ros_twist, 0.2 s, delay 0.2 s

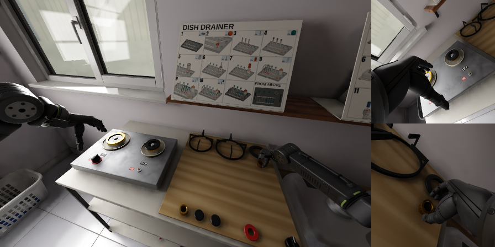R 668 -283 821, 2 0 -100, 100 -1 2, 46, tips 12 10 105, 20 69 105, 5 69 105, -9 34 56, -18 33 50. L 387 417 1086, 0 0 -100, -100 0 0, 81, tips 13 10 103, 18 -89 104, 3 -90 105, -11 -90 102, -24 -88 86. Base. Camera 139 21 1373, 80 19 -56, 23 -97 0

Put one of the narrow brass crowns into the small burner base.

right_twist: {linear: {x: 0.001, y: -0.002, z: 0.001}, angular: {x: 0.00, y: 0.00, z: 0.00}}
right_gripper: {position: 0.045}
right_thumb: {thumb_x: 0.000, thumb_y: 0.011, thumb_z: 0.000}
right_index: {index_x: 0.000, index_y: -0.007, index_z: 0.000}
right_middle: {middle_x: 0.000, middle_y: -0.005, middle_z: 0.000}
right_ring: {ring_x: 0.000, ring_y: 0.000, ring_z: 0.000}
right_little: {little_x: 0.000, little_y: 0.000, little_z: 0.000}
left_twist: {linear: {x: 0.000, y: 0.000, z: 0.000}, angular: {x: 0.00, y: 0.00, z: 0.00}}
left_gripper: {position: 0.081}
left_thumb: {thumb_x: 0.000, thumb_y: 0.000, thumb_z: 0.000}
left_index: {index_x: 0.000, index_y: 0.000, index_z: 0.000}
left_middle: {middle_x: 0.000, middle_y: 0.000, middle_z: 0.000}
left_ring: {ring_x: 0.000, ring_y: 0.000, ring_z: 0.000}
left_little: {little_x: 0.000, little_y: 0.000, little_z: 0.000}
cmd_vel: {linear: {x: 0.000, y: 0.000}, angular: {z: 0.00}}
